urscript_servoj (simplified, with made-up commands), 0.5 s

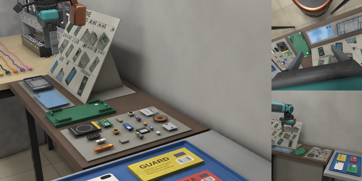R joints 32 -11 107 0 84 -11, 472 -255 197, 0 -1 -100, 36 93 -1, 93. Camera -235 -1386 504, 64 68 -34, 71 -70 -6
servoj([0.5520, -0.1915, 1.8642, -0.0054, 1.4636, -0.1838])
rq_move(39)

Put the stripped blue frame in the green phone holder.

servoj([0.2701, -0.2237, 1.9919, 0.0007, 1.3698, 1.0669])
